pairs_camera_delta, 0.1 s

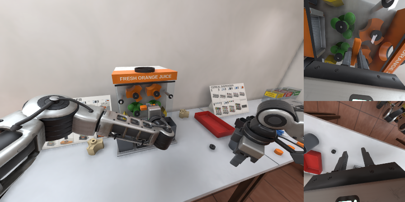R 309 207 373, -1 83 55, -69 40 -61, 42. L -18 33 513, -26 -41 88, 0 -91 -42, 18. Base. Camera 537, 0 -91 -42

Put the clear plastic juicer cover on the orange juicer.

R: position x=+0 y=+0 z=+0 | L: grip=+26 | base forward=+0 left=+0 turn_left=+0.0
